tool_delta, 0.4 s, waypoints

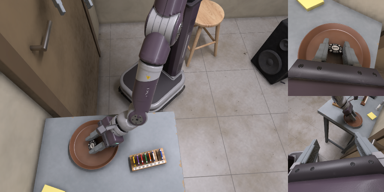R -232 468 576, 41 58 -70, -71 -29 -65, 94. L -188 722 168, -76 57 -32, -38 1 92, 39. Camera 751, 0 89 45, 100 0 0

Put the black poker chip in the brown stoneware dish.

R500500499500500500500 L498501501500500500524
